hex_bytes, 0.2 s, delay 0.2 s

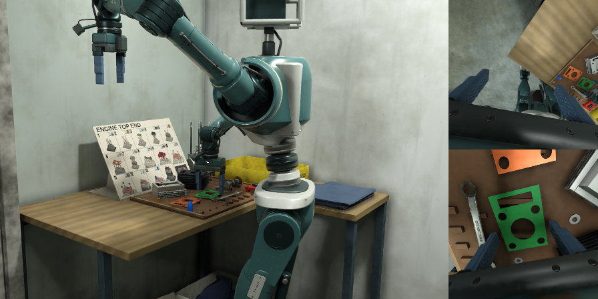R -47 471 1771, 1 100 0, -90 1 43, 84. L -312 47 1325, 0 100 0, 24 0 97, 110. Base. Camera 1330, 0 18 98, 100 -2 0

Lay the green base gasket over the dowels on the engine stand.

8008008108008008003B6800800800800800800000800800800
